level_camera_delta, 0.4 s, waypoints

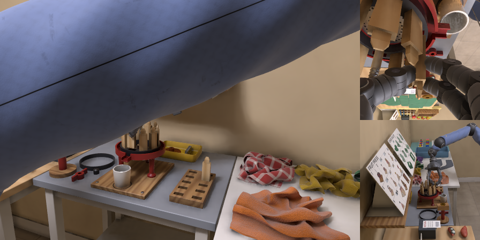R -144 213 736, -60 79 15, -29 -4 -96, 7, tips 0 -15 176, 15 15 177, -15 13 178. Base. Camera 395, 1 24 97, 100 -3 0

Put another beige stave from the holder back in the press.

R501502501501498499493t500513494i500489496m500489495 B500501500
